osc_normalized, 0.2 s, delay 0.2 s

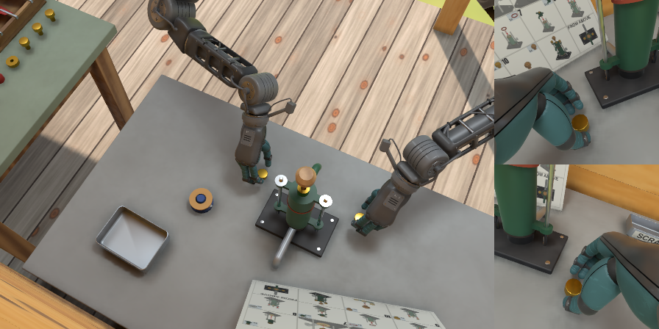R 473 -36 36, 6 29 -95, 98 -18 1, 36, tips 15 21 124, 24 72 126, 7 73 125, -10 40 65. L 507 231 38, -2 -29 -96, -99 10 -1, 37, tips 15 -21 124, 24 -73 125, 7 -72 125, -10 -41 64. Base. Camera 984 139 1174, -41 -17 -90, -34 94 -3

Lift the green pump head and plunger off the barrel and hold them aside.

[0.037, 0.007, 0.091, 0.183, -0.032, -0.001, -0.51, 0.000, -0.081, 0.000, 0.000, 0.081, 0.000, 0.000, 0.082, 0.000, 0.000, 0.000, 0.000, 0.038, -0.057, 0.196, -0.164, 0.030, -0.005, -0.01, 0.001, 0.019, 0.000, 0.000, -0.019, 0.000, 0.000, -0.019, 0.000, 0.000, 0.000, 0.000, 0.000, 0.000, 0.000]
